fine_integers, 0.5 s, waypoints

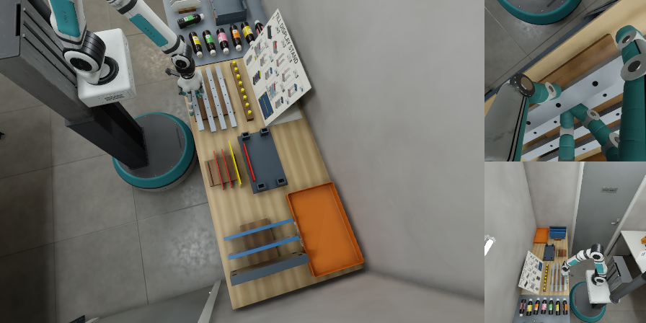R 404 -106 67, 1 0 -100, 100 0 1, 17, tips 0 -22 144, 89 -29 145, 6 13 144, -6 13 145, -98 -32 141. Base. Camera 426 -776 1026, 11 29 -95, 96 -26 3
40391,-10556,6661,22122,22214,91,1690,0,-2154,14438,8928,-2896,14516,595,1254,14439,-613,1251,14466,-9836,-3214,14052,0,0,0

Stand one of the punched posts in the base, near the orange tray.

41294,-12254,7226,22168,21976,-330,199,0,48,13136,8856,-2888,14556,-495,-645,13032,587,-566,12963,-9383,-3011,14358,-2,-18,0
